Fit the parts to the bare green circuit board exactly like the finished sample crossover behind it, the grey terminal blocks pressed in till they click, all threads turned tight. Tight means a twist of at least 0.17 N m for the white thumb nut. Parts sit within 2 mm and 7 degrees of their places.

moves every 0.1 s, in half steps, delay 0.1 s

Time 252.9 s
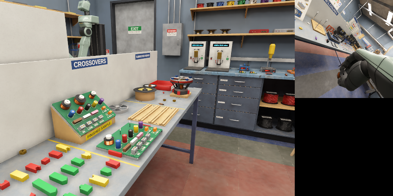C516 R267555726487595472529476407023t520535648i531576650m508577649r486551568e300567816

Rt500519494 B486500479
B483500474
R498498502 B479501470
B476501466
R500498502500502500500 B473501462
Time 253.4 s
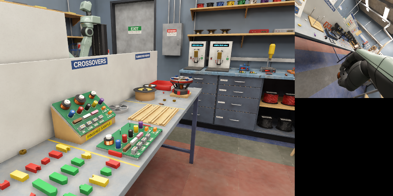C516 R260555740485595473521476405023t519535648i531576650m508577649r486551568e301567826

B470501458
B467502454
B464502450
B462502448
B460502445
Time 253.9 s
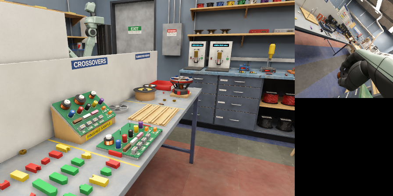C516 R250555769480595476504476403023t519535648i531576650m508577649r486551568e304567845

R500500502 B458503442
B456503439
B454503439
R502498500 B453503437
B452503434
